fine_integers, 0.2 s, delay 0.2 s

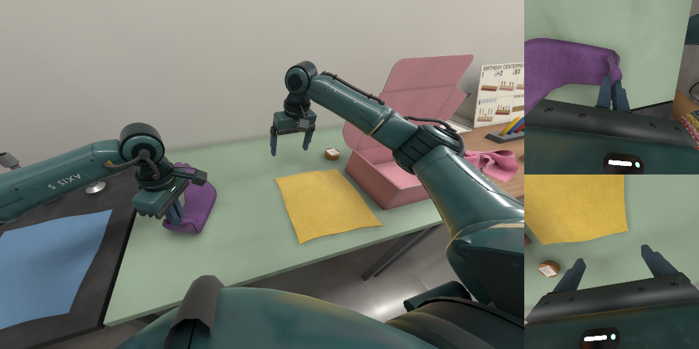R 541 -239 925, 8 -1 -100, -1 100 -1, 100. L 409 112 866, -5 3 -100, -88 47 6, 6. Base. Head -16 42. Camera 110 -23 1239, 72 -20 -67, -27 -96 0
54112,-23867,92548,-82,30656,-93,9982,40858,11165,86629,15969,-26674,-792,555,0,0,0,-2785,7316

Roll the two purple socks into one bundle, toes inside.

54120,-23877,92508,-83,30660,-81,9982,46704,8057,85763,15000,-25334,-4185,0,-12,6,2,-2793,7313
